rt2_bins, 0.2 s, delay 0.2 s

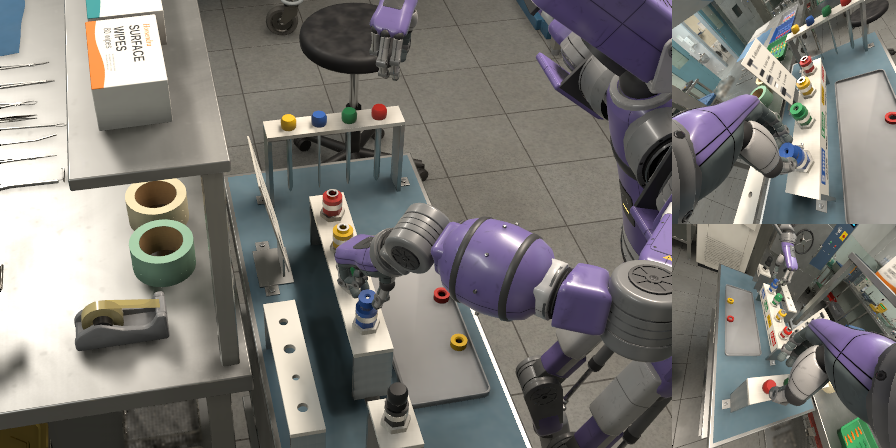R 375 -288 274, 0 -1 -100, 56 83 0, 40, tips 15 19 124, 24 74 125, 6 74 126, -9 41 66. L 520 150 179, 0 0 -100, -51 86 0, 20, tips 15 -26 124, 24 -61 125, 6 -62 125, -10 -42 58. Base. Camera 773 1155 1268, -15 -72 -68, -98 19 1

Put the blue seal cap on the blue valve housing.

0 128 128 128 128 128 128 149 128 128 128 128 128 128 128 128 128 128 128 128 128 128 125 128 128 128 242 128 128 128 128 128 128 128 128 128 128 128 128 128 128 128
